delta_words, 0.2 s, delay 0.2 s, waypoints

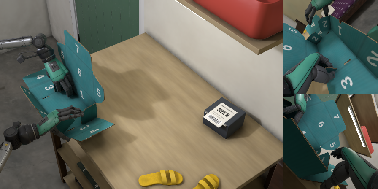R -251 1101 1011, 80 57 17, 42 -74 53, 96, tips 14 -11 123, 21 100 125, 4 100 125, -12 101 122, -28 100 104. L -353 1155 1275, 3 98 17, -60 -12 79, 23, tips 16 -41 123, 20 -53 122, 0 -104 126, -13 -107 122, -29 -105 102. Base. Camera 1978, 0 68 73, 100 0 0

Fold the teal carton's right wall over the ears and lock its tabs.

R left 11 up 15 away 15 tipnear 7 tipright 4 close 16t501507501i500500501m500500500r500500499l500500501 L left 3 down 16 away 3 tipaway 1 tipleft 3 close 16t500484494i500512494m500502502r500500500l500500500 B500500500
